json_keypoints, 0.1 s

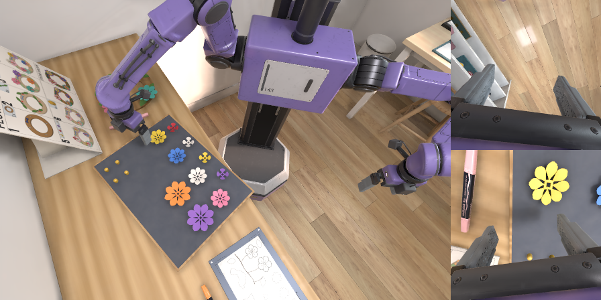R 352 -494 66, 0 -1 -100, 33 94 -1, 94. L 402 328 89, 0 1 -100, -11 99 1, 94. Base. Camera 721 -151 739, -48 -3 -88, -17 98 6
{"right": {"points": [352.7, -493.4, 185.7, 333.5, -547.9, 66.1, 371.1, -440.2, 65.4]}, "left": {"points": [402.6, 327.0, 209.4, 396.0, 384.4, 89.8, 408.2, 271.1, 89.1]}, "base": [0.0, 0.0, 0.000]}

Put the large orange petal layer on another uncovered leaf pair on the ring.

{"right": {"points": [396.3, -443.4, 184.7, 379.6, -497.7, 64.5, 413.4, -388.8, 64.8]}, "left": {"points": [402.9, 327.2, 209.6, 396.2, 384.5, 89.9, 408.5, 271.1, 89.3]}, "base": [-0.1, 0.0, 0.000]}
